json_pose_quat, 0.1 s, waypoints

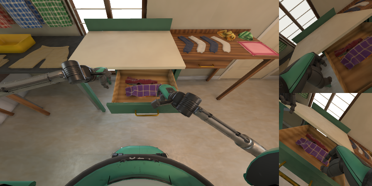R 406 -108 856, 18 13 -98, 97 11 19, 4, tips 15 33 125, 16 61 126, 7 44 74, -10 40 66, -21 39 60. L 479 177 896, 7 -10 -99, -99 6 -8, 23, tips 15 -20 125, 15 -74 126, 7 -44 74, -10 -40 66, -22 -39 59. Base. Head 0 48. Camera 127 0 1294, 58 0 -82, 0 -100 0
{"right": {"position": [0.406, -0.108, 0.856], "rotation": [0.026, 0.658, 0.745, 0.107], "gripper": 0.004, "thumb": [0.015, 0.033, 0.125], "index": [0.016, 0.061, 0.126], "middle": [0.007, 0.044, 0.074], "ring": [-0.010, 0.040, 0.066], "little": [-0.021, 0.039, 0.060]}, "left": {"position": [0.479, 0.177, 0.896], "rotation": [0.009, 0.681, -0.729, 0.064], "gripper": 0.023, "thumb": [0.015, -0.020, 0.125], "index": [0.015, -0.074, 0.126], "middle": [0.007, -0.044, 0.074], "ring": [-0.010, -0.040, 0.066], "little": [-0.022, -0.039, 0.059]}, "base": [0.000, 0.000, 0.000], "head": [0.001, 0.839]}

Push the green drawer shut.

{"right": {"position": [0.390, -0.095, 0.848], "rotation": [0.020, 0.662, 0.743, 0.102], "gripper": 0.000, "thumb": [0.015, 0.037, 0.125], "index": [0.016, 0.057, 0.126], "middle": [0.006, 0.043, 0.074]}, "left": {"position": [0.465, 0.188, 0.902], "rotation": [0.007, 0.681, -0.729, 0.071], "gripper": 0.025, "thumb": [0.015, -0.018, 0.125], "index": [0.015, -0.075, 0.126], "little": [-0.021, -0.039, 0.058]}, "base": [0.000, 0.001, 0.000]}
